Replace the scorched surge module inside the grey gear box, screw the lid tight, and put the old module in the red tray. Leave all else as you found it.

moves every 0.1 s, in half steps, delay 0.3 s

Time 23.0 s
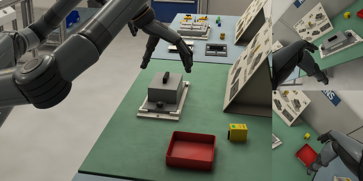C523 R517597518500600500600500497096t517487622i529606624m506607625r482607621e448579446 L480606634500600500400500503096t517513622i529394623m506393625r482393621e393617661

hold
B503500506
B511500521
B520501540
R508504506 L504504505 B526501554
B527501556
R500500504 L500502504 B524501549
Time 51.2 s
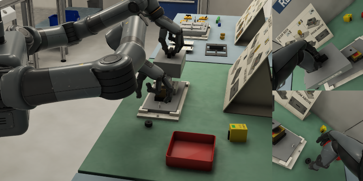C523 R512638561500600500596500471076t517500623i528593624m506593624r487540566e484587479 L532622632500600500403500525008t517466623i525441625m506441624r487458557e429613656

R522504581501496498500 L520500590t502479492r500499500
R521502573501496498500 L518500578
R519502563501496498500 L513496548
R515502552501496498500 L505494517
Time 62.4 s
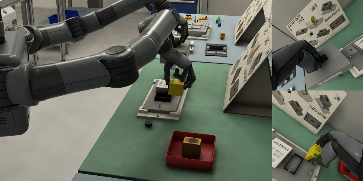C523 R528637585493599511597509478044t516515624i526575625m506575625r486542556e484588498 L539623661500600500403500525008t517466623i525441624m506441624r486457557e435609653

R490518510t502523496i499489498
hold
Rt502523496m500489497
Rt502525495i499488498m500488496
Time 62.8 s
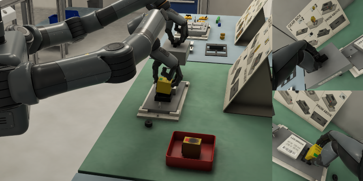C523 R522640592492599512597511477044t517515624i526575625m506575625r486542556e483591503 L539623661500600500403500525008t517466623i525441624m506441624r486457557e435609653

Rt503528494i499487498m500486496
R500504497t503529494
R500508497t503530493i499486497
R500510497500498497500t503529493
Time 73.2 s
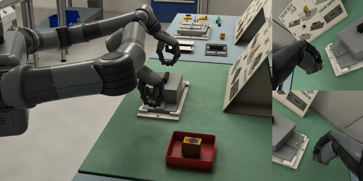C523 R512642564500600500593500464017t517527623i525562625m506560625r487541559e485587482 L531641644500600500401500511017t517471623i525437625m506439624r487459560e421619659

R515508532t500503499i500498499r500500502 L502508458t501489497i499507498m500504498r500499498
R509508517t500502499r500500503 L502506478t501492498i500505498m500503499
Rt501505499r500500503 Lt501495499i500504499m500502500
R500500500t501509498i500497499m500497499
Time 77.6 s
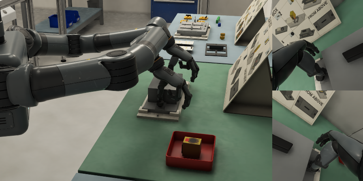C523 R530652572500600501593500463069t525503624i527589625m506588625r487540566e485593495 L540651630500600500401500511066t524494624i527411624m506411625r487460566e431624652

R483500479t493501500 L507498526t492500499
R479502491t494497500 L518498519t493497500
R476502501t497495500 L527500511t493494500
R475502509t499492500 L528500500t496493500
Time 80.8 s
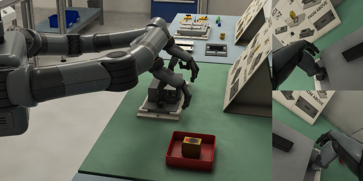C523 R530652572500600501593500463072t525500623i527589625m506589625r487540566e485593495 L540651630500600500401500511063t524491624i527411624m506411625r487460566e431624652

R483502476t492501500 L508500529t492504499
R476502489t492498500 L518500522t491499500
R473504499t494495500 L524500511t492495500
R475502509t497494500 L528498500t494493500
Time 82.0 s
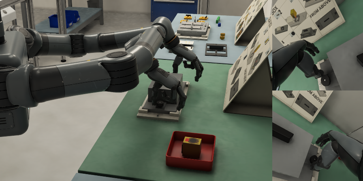C523 R525653573500600500593500464076t515497623i527589625m506589625r487540566e485592494 L545651630500600500401500512060t515488624i527411624m506411625r487460566e436624649

R525500481t501511501 L473504512t501510500
R517500472t498513501 L480502519t497512500
R508502468t496513501 L487502526t495511499
R494502469t491510500 L498502529t493509499
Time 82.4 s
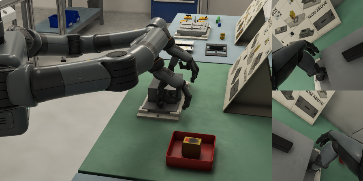C523 R530652573500600501593500464076t524496623i527589625m506589625r487540566e485593495 L541651629501600500401501512061t523489624i527411624m506411625r487460566e431625652

R484504475t488505500 L509500527t492504499
R477502487t490499499e502508481 L518498519t492499500
R472502496t493495500e501508488 L521498512t492495500
R484502500t496494500e499498494 L518498504t495493500
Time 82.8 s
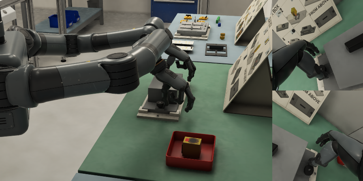C523 R530652567500600501593500463059t520513624i527589625m506589625r487540566e486592490 L540652634500600500401500511076t520504623i527411624m506411625r487460566e430624653

R494502501t499492500 L507500501t498491500
Rt501493500 Lt501491500
Rt502494500 Lt503492501
Rt503495500 Lt504494501
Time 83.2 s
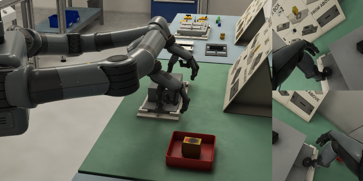C523 R526653567500600500593500464065t512508624i527589625m506589625r487540566e486593488 L543652636500600500401500512071t512499623i527411624m506411625r487460566e432624651

Lt504495501
Rt504497499 Lt505495501
R502502501t504498499 Lt505496501
Lt506496501
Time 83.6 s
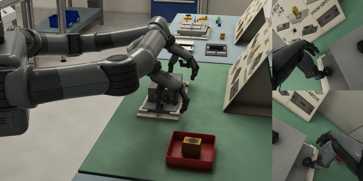C523 R526653567500600500593500464068t514504624i527589625m506589625r487540566e486593488 L543652636500600500401500512068t513495623i527411624m506411625r487460566e432624651

Rt505499500 Lt506497500
Lt506497500
Rt505499501 Lt507498500
Rt506500501
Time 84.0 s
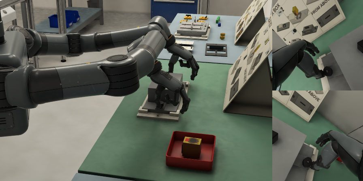C523 R526653567500600500593500464069t514503623i527589625m506589625r487540566e486593488 L543652636500600500401500512066t514494624i527411624m506411625r487460566e432624651

Lt507499501
R496500505 L498500499
R490500510t506500501 L493502509t507499501
R485502519 L489502514t507500500
R489502527t507499500 L490502510
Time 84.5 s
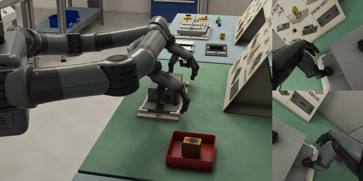C523 R526653567500600500593500464069t515503623i527589625m506589625r487540566e486593488 L543652636500600500401500512066t515494623i527411624m506411625r487460566e432624651

R499502530 Lt503503500
R512500527 Lt501504500
R522500517 Lt500504500
R528500507t504507501 Lt498503500
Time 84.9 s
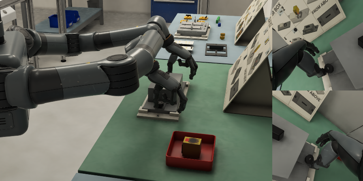C523 R524653570500600500593500464071t516501623i527589625m506589625r487540566e485593492 L541652638500600500401500512064t521492624i527411624m506411625r487460566e430624652

R528500497t501508501 Lt496501500
R527500488t499509501
R523500477t497509500 L501500498t497499500
R514500470t496508500
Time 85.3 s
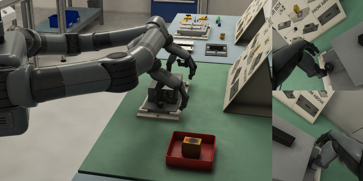C523 R527653574500600500593500464073t523500623i527589625m506589625r487540566e485593495 L541652639500600500401500511068t521496624i527411624m506411625r487460566e430624653

R510500475t494505500
R515500491t494501500
R519500505t497497500
R511500509t498495500 L499500504
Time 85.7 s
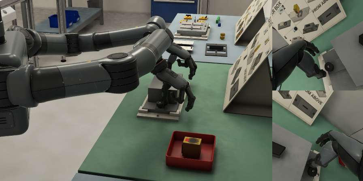C523 R531653569500600500593500464063t521509624i527589625m506589625r487540566e486593492 L541652639500600500401500511067t517495624i527411624m506411625r487460566e430624653

hold
hold
hold
hold
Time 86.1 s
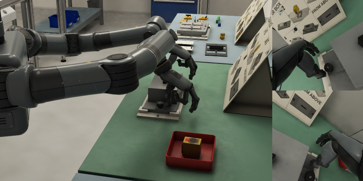C523 R534653570500600500593500464066t517506624i527589625m506589625r487540566e485593493 L542652639500600500401500512067t517495624i527411624m506411625r487460566e430624653

hold
L502502501
L500502500
hold
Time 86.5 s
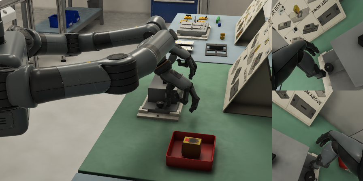C523 R534653570500600500593500464067t517505624i527589625m506589625r487540566e485593493 L541652639500600500401500512067t517495624i527411624m506411625r487460566e430624653

L500500500
hold
Rt500501500i500501500m500498500 L500498500i500503501m500502500
R500484500t500506500i500495500m500493500 L500484500t500494500i499508501m500507500
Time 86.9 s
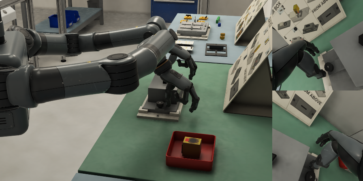C523 R534653570500600500593500464067t517505624i527589625m506589625r487540566e485593493 L541652639500600500401500511067t517495624i527411624m506411625r487460566e430624652

R497466500500498500500t500511500i499491500m500488500 L498466499500498500500t500490500i499512500m500512500
R480466502507470501500t500511500m500488500 L488468496491476498500t500490500m500512500
R459480506517436501500t500510500i499490500m500493500 L475480490482448496500t500490500i499506500m500511500e472504516
R448496507523418503500t500508500m500494500 L468494485481434495500t500491500i500505500m500506500
R445504508523414503500t500502500i499494500 L470504484479432494500t500500499i500502500m500502500
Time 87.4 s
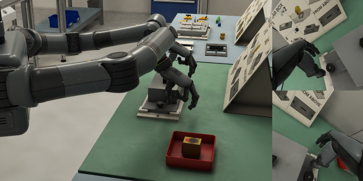C523 R534649570500600501595500467053t517512624i527583625m506580625r487540566e485591489 L541648639501600499400501508052t517489624i526421625m506420625r487460566e430623653

R453514508522422502500t500503500i500496500 L473514489479438494500t501487497i499510498m500508497r500500499
R460520509519434502500t500504499i500495499m500497499 L476522491482446496500t500498500i500502500m500501500r500500501
R474522507513454503500t500502500i500498500m500500499 L483524492488462499500t501489498i500505499m500505498r500500499
R485522503509474502500 L491522495494480498500t499503501i500497501m500496501r500500501
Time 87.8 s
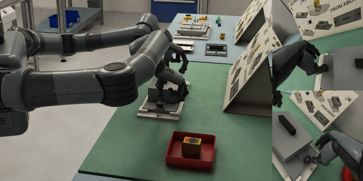C523 R523648572494599515596502527037t517520624i526574625m506573625r487540566e484596469 L535647635509599486408502461038t517481624i526426625m506427625r487460566e423627656

R494516501t500499500i500501500m500501500 L497514498
R499506502502498501500 L500508500499498502500t499505501
hold
R500500500 Lt500501500
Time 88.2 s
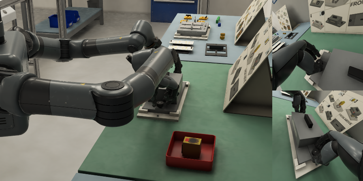C523 R517652574488597520584499554034t517522624i526572625m506572624r487540566e482601463 L532651634515597481420500439029t517475623i526430624m506430624r487460566e421631655

hold
hold
hold
L501498498
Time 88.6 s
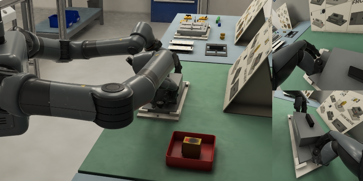C523 R517653574487597521584500554034t517521623i526572625m506572624r487540566e482602463 L532652634514597481421500439034t517479623i526428625m506428624r487460567e421631655

hold
hold
Rt500502500i500498500m500499500 Lt500499500i500503500m500501500
R500502500t500507500i499492500m500493500 L499502502t500493500i499508500m500507500
Rt500508500i499492500m500492500 Lt500489500i499506500m500511500
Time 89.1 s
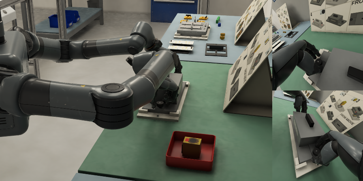C523 R517653574487597521584500554034t517521623i526572625m506572624r487540566e482602463 L532652634514597481421500439034t517479623i526428625m506428624r487460567e421631655

Rt501511498i500495499m500495499r500500499 Li499506499
R497500500t503524492i499490496m500490495r500500497 Lt500502500i500505500m500505500
Rt505536483i499483493m500483491 L500500500t501492498i500505499m500502499r500500499
Ri499482493m500481491r500500497 Lt503475491i499512496m500509495r500500497
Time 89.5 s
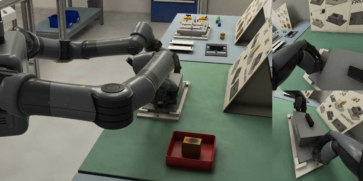C523 R518653574487597521584500554022t517528623i525566625m506568625r487540566e482602463 L532652634514597481421500439021t516473624i525435625m506437624r487460567e421631655

R499498502500504500500t505536482i498481493m500480491r500500497 L500500500500506500500t504469488i499513495m500512494
R496500502499536502500r500500497e504494514 L502500501500538500500t504469488i499513495r500500497
R496500502499572502500r500500497 L503500502498572499500t504467486i499514494m500513494r500500497
R498500503502588501500m500479490r500500497 L503500505498586499500t505465484i499516493m500515493r500500497
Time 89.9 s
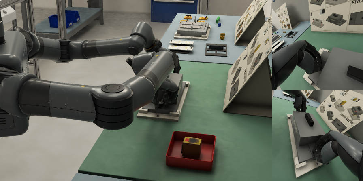C523 R517653573488597521585499553018t516532622i525565624m506568624r487540563e482602463 L532652634514597481419500441016t516471623i525439624m506438623r487460565e421631655

R500500503500590500500 L503500505498590499500r500500497
R503500500500590500500t514533484r500501498 L505500504500590500500t504467485m500513494r500500497
R503500500500592500500 L505500504500590500500t502468486i499516494m500512495
R503500500499592502500t517533483r500501499 L505500504500590500500t501470487m500511496r500499497
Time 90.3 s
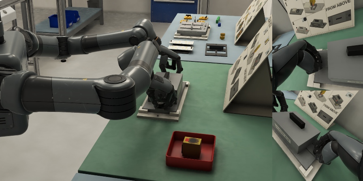C523 R517653574501597525600500496015t508534621i525564624m506568624r487540559e485598474 L532652634500597476400499497015t518470623i525438624m506439622r487460561e420627657

R501502498499592502500e496500599 L506500502498590499500t501471488i499516494m500510497
R500502500499586502500t519534483i499486494r500501499e488478595 L504500501498584499500t500472488m500509497
R502502501499580502500e482466588 L504502501500578500500t499472489i499515495r500499499
R504500501500558500500i499484494m500486494r500501499 L501500498499558502500t498473489m500507497
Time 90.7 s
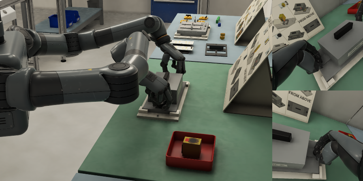C523 R517653574516597519575500434017t507532621i525561623m506570625r487541558e486598494 L532652634485597481420500560015t519470623i525437624m506440622r487459558e435622650

R512500501501526498500t518531485i498482493m500497499r500501499e492490529 L501500498500526503500
Re497490510 L501500498502508501500t497475490i499515495r500499499
Rt511532486i498480493m500492498 L500500500t496475490i499514495m500508497
Rt511530488i498481494m500492498 Lt497476491
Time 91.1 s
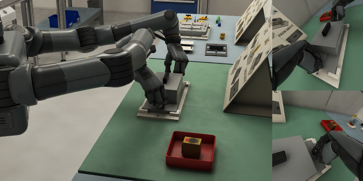C523 R516653574521597510543500410008t509536620i525564624m506555619r486542557e483593507 L532652634479597487450500587015t520470623i525437624m506439622r487458557e449614639

Rt511528489m500493498 Lt498488497i500507498m500504499
Rt512524491i499482494m500495498 L502498501t501500500i500500501m500501500r500501501
R512500501t512518495i499486496m500497500 Lt500501500i500499500m500499500
Rt511513497i499489497m500500501 Lt500501500i500499500m500498500
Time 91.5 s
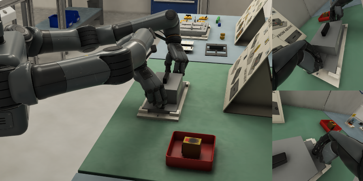C523 R516653574522597510542500409005t507537620i525563624m506554620r486543556e483593507 L532652634480597488450500587016t520470623i525437624m506439623r486457556e449614639

Rt511509499i499491498m500502502 Lt499502499i500498499m500498499
Rt510506500i499493499m500503502 Lt500503499i500497499m500497499
Rt510505500i499494499m500504502 L503502502500480500500t498507500i501493500m500492501r500501504
Rt510503501i500495499m500505502r500500501 L503502502500448500500t497506500m500492501r500501505
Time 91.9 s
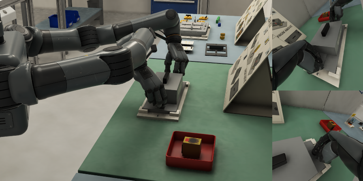C523 R516653574522597510542500409007t507535621i525563625m506554622r486543556e483593507 L532651634479597488451500587020t521472623i525435625m506436623r487458557e449614638

Rt509502501r500499502 L501504506500428500500t497504501m500495502r500501505
Ri500496499m500506502r500499504 L499502504499418502500r500501506
Rt509501501i500496499r500499504 L499502502499412502500
Rr500499504 L500502500498412499500
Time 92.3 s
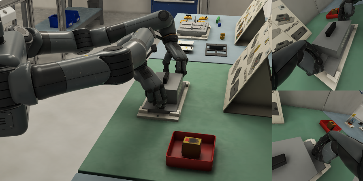C523 R516653574522597510542500409009t508534623i525563626m506556622r486543557e483593507 L532651634484597483425499567034t518479623i526428625m506428624r487459561e438621648

Rr500499503 L498504499498412499500r500500502
Ri500497499r500499503 L498504499498412499500
Rt509501500 L501504498498410499500
Rr500500502 L501504498500410500500
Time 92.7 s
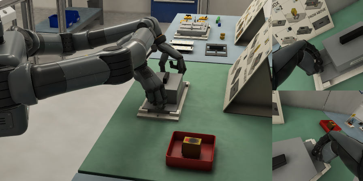C523 R516653574522597510542500409013t507532623i525563626m506561624r487541562e483593507 L532651634498597477400500506034t517479624i526428625m506428625r487460566e421625657

L501504498500422500500
L504502501500456500500
Rt510503501i500497499 L504504501499486502500
Rt510506500i500496499m500499500r500500499
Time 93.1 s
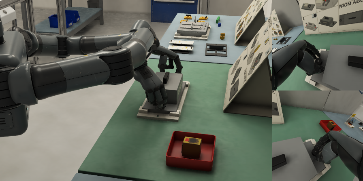C523 R516653573522597510542500409013t507532622i525562625m506561624r487541564e483593507 L532651633514597480417501444034t517479624i526428625m506428625r487460567e420628657

Rr500500497
hold
Rt509503500
Ri500497499m500501500 L505506504
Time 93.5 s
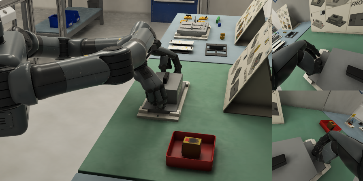C523 R516653574522597510542500409012t508533622i525563625m506560624r487541563e483593507 L532651633515597481421500439034t517479624i526428625m506428625r487460567e421629656

Rt509502500 L505508504
Rt509502501r500500501 L506506502
L504504501
Rt510506500i500495499m500498500
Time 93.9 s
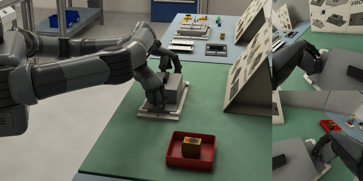C523 R516653574522597510542500409013t508532622i525563625m506561624r487541562e483593507 L532652634515597481421500439034t517479624i526428625m506428625r487460567e421629656

Rr500500499
Rt509504500i500496499m500499500 Lt499496500i500504500m500504500
Rt509503500i500497499m500501500 L503504502t499490500i499510500m500510500
Rt509502500 Lt500493499i500503499m500503499r500500499
Rr500500501 Lt502479494i499510497m500510496r500500498
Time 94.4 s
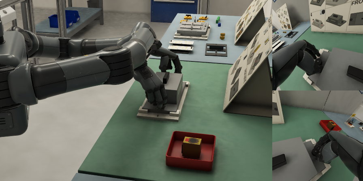C523 R516653574522597510542500409012t508533622i525563625m506559624r487541562e483593507 L532652634515597481421500439033t517478624i526428625m506429625r487460567e421629656

Rt509502501m500501500r500500502 L503506502t504465485i499515494m500514493r500500497
Rt509503501 Lt505458479i498519493m500518491r500500497
Rt509506500i500496499m500499500 Lt505461480m500516492r500500497
Rt509505500r500500499 Lt506460480i499517494m500518492r500500497
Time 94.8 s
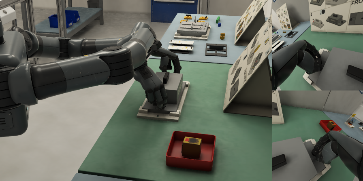C523 R516653573522597510542500409013t508532622i525562625m506560624r487541562e483593507 L532652633515597481420500439016t517470623i525438623m506437623r487460565e421629656

Rt509504500m500499500 L505502507500510500500r500500497
Rt509503500i500497499 L507502508502544501500r500500497
Rm500501500 L507504508502576501500t505464482i499515494m500516493r500500497
Rt509502500r500500501 L508504506500588500500t502466485i499514495m500513495
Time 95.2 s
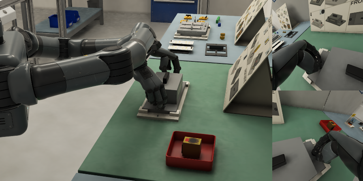C523 R516653573522597510542500409012t508532623i525562625m506560624r487541562e483593507 L532652633514597480419500442015t517469623i525439623m506437623r487460561e420629656

L509502505497592500500t498468486i499514495m500510496r500499498
Rt509502501r500500502 L509502505497592500500t496469486i499514495
Rt509505500i500495499m500499500r500500501 L509504505500590500500t494470487i499513495m500507497
Rt509508499i500494498m500498499r500500498 L508502503500592500500m500506498r500499499
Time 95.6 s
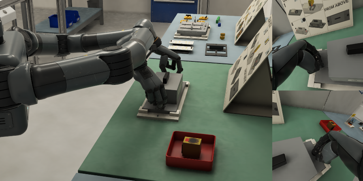C523 R516653574522597510542500409013t508532622i525563625m506560624r487541563e483593507 L532652634499597476400499500014t524470623i525437623m506441622r487460558e421625657

Rt509507500i500495499 L507502501497590500500t493470487i499515495m500504499
Rt509505500r500500497 L508502496498582499500
Rt509504500i500496499m500501500r500501498 L507502495500576500500i499519494r500499499
Rt509503500m500501501r500501500 L505502491499556502500t500471488i498523492m500505499
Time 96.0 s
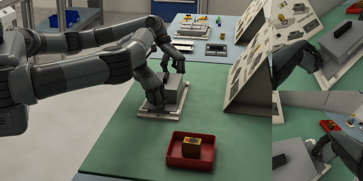C523 R516653574522597510542500409011t508533622i525563625m506559623r487541562e483593507 L532652635485597481421500562013t522468623i525434624m506443621r487458557e436621650

R512504502t509502501r500500501 L502502491500528500500t503474489i498524492
Rr500499502 Lt503474490i498523492m500502500
Ri500497499r500499502 Lt503475491i499518495m500500501
Rt508502500m500501500r500500502 Lt503480493i499515496m500498501
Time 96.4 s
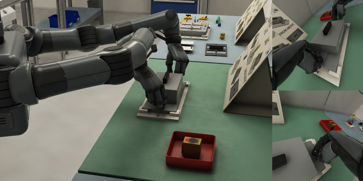C523 R516653573522597510542500409013t507532623i525562625m506560624r487541561e483592507 L533652635480597488450500587010t514467622i525434625m506446621r486457556e450613638

R509504505t508499501i500501500m500504501r500500502 Lt501490497i499508498m500499500
R511502506t509487502i501512501m500515502r500500502 L499502494499502502500t500500499i500501500m500500499
Rt507476501i502521500m500525500r500500503 Lt499501500i500499500m500499500
Rt504476500i502525499m500525499r500500503e498492506 Lt499501499m500498500
R498500499500500500500t503482499 Lt499501500i500498500m500497501
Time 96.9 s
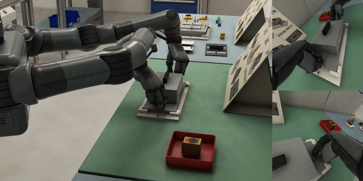C523 R516653574522597510542500409015t507532623i525564625m506563625r487541564e483592507 L533652635480597488450500587011t515467623i525433625m506445621r486457556e450613638

Lt500502500i500496500m500495501
R498478499500498500500t503494499e498480496 L498480496t501510501i501490500m500483503r500501504
R498442499499496502500t503494499e492448497 L498446499500498500500t502517501i502483499m500474503r500503506
R489420489496480505500t503493499e489420481 L495424509505484497500t502519500i502483499m500468501r500503507
